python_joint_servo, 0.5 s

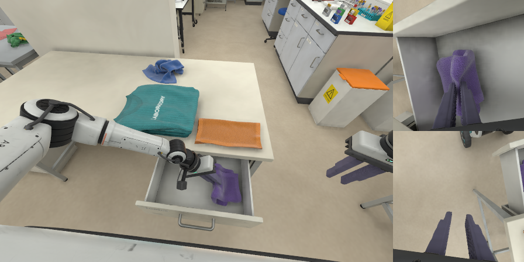R joints 111 85 -121 119 -95 77 -120, 365 -397 922, 5 0 -100, 43 90 3, 28. L joints 71 21 -119 91 -96 22 -112, 382 -54 739, -1 -58 -82, 1 82 -58, 9. Torso joints 402. Base. Head 6 52. Camera 145 7 1365, 62 6 -78, 10 -100 0
right.servo_j([1.940, 1.477, -2.119, 2.083, -1.659, 1.351, -2.086])
right.gripper.move(0.028)
left.servo_j([1.243, 0.365, -2.071, 1.583, -1.682, 0.389, -1.956])
left.gripper.move(0.009)
torso.move(0.402)
base.move(0.000, 0.000, 0.000)
head.move(0.099, 0.901)

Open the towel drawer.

left.servo_j([1.114, 0.438, -2.009, 1.500, -1.473, 0.337, -2.317])
left.gripper.move(0.006)
